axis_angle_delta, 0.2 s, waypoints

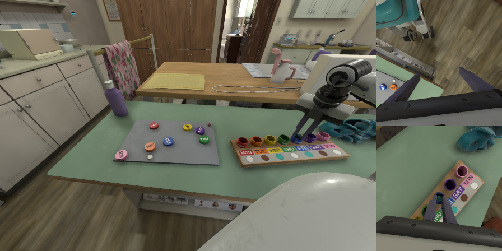R 220 -639 999, 2 -20 -98, -99 -11 0, 17. L 380 269 1183, 0 0 -100, 0 100 0, 128. Head -32 40. Camera 142 -44 1363, 65 -40 -64, -52 -85 0

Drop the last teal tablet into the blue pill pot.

right rotation: 0.86 -0.51 -0.10 0.1; gripper: 5.1
left position: 0.0 0.0 0.0; rotation: 0.03 -0.03 1.00 0.1
head: 0.2 0.1
